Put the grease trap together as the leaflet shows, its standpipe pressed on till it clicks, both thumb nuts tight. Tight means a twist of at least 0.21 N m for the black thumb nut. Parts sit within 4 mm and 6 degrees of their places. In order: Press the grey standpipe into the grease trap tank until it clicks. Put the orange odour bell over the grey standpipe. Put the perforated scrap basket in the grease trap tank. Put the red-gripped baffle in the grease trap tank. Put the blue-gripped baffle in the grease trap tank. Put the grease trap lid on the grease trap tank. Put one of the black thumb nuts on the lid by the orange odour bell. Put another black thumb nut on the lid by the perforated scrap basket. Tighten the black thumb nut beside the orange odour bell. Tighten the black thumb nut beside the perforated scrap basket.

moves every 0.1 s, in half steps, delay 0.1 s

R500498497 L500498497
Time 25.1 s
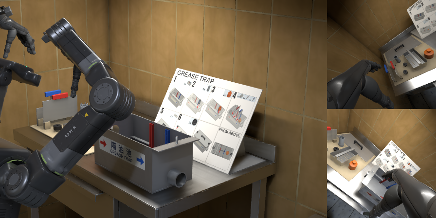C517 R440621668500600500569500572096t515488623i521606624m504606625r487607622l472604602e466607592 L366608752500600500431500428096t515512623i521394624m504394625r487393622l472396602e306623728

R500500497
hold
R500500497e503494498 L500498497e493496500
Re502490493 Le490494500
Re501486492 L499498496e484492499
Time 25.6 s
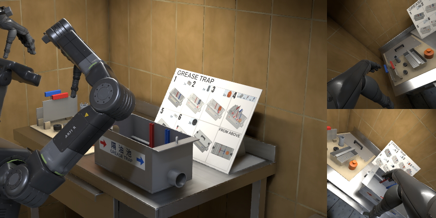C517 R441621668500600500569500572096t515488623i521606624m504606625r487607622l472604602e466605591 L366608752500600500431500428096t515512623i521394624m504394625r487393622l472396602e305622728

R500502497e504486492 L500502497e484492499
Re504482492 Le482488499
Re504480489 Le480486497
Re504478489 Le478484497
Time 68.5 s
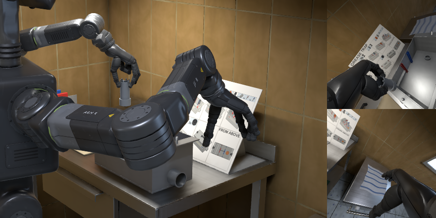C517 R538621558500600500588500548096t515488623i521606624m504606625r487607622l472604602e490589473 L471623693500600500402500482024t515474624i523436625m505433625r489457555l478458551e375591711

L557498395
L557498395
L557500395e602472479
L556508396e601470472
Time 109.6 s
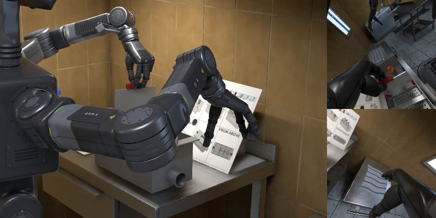C517 R538621558500600500588500548096t515488623i521606624m504606625r487607622l472604602e491590474 L478616671495600496435500576007t515466625i524445626m506444625r490457556l478458551e396592710

L497496500
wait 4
L494496500
Li496515493
L494496500
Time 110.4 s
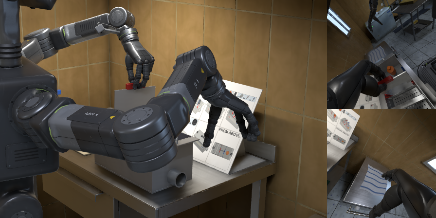C517 R538621558500600500588500548096t515488623i521606624m504606625r487607622l472604602e491590474 L478617671495600497435500576007t515466625i524445625m506444625r490457556l478458551e395592710

hold
hold
hold
L499498499500498500500
L497498497501492501500
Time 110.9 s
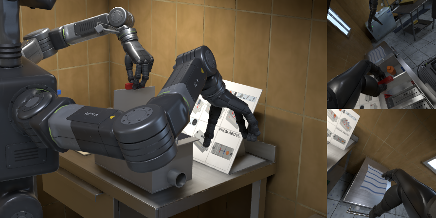C517 R538621558500600500588500548096t515488623i521606624m504606625r487607622l472604602e491590474 L478617671495600497435500576006t514466625i524446625m506444625r490457556l478458551e395592710

L497502497501490501500
L496504498501492501500
L497506500
L499506501500498500500
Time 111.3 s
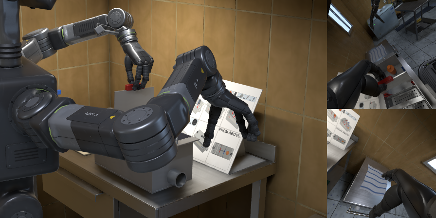C517 R538621558500600500588500548096t515488623i521606624m504606625r487607622l472604602e491590474 L477618671494600497431498572006t514466625i524446625m506444625r490457556l478458551e394592710

L501508501
L503506503
L504506504
L503506503
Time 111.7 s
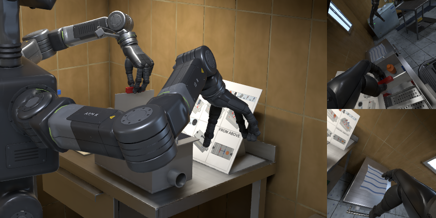C517 R538621558500600500588500548096t515488623i521606624m504606625r487607622l472604602e491590474 L478620671494600497430498572006t514466625i524446625m506444625r490457556l478458551e394593710

L499508501
L496508498
L494508497501500499500
L494508497e494498503
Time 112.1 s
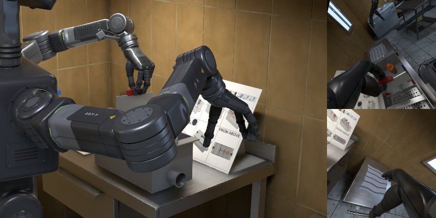C517 R538621558500600500588500548096t515488623i521606624m504606625r487607622l472604602e491590474 L478622671494600497430498572006t514466625i524446625m506444625r490457556l478458551e394594711

L494506497503500497500e489498500
L494506497e490498501
L494508497503500497500
L493506496t505478492i496516493
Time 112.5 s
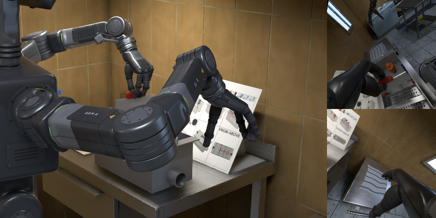C517 R538621558500600500588500548096t515488623i521606624m504606625r487607622l472604602e491590474 L478625671496600499430498572006t514466625i524446625m506444625r490457556l478458551e392594711

L493506496500500497500
L494506497500500497500
L496504498
L499500499501500499500
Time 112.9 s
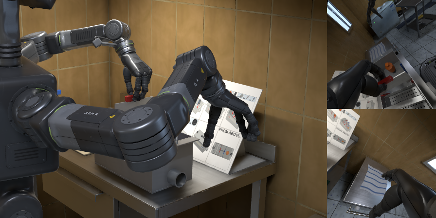C517 R538621558500600500588500548096t515488623i521606624m504606625r487607622l472604602e491590473 L477627670498600499430499572007t514466625i522445625m506444625r490457556l478458551e391595711

L499496499
hold
hold
L496508498501498499500
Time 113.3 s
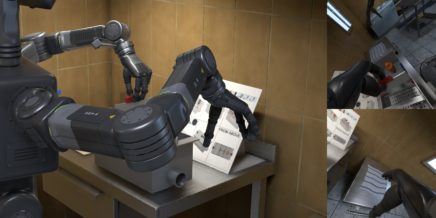C517 R538621558500600500588500548096t515488623i521606624m504606625r487607622l472604602e491590473 L477627670498600500430499572007t514466625i522445625m506444625r490457556l478458551e391595711

L496520498
L494528497501500499500
L496532498
L497540500501500499500
